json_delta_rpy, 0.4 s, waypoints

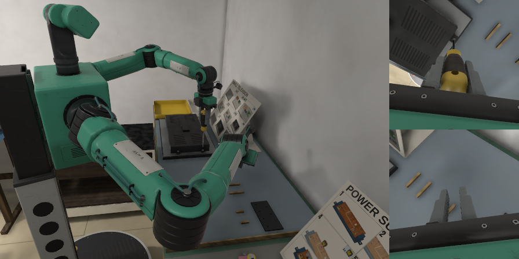R 587 -348 138, 62 36 -70, 50 -87 0, 18. L 570 -69 202, 1 -1 -100, 8 -100 1, 32. Base. Camera -5 -965 684, 45 77 -45, 87 -49 3

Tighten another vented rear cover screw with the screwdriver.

{"right": {"position": {"x": 0.0, "y": 0.1, "z": 0.2}}, "left": {"position": {"x": 0.2, "y": 2.0, "z": 1.0}, "rotation": {"roll": -0.4, "pitch": 0.2, "yaw": 55.0}, "grip": 0.00}, "base": {"forward": 0.0, "left": -0.1, "turn_left": 0.0}}
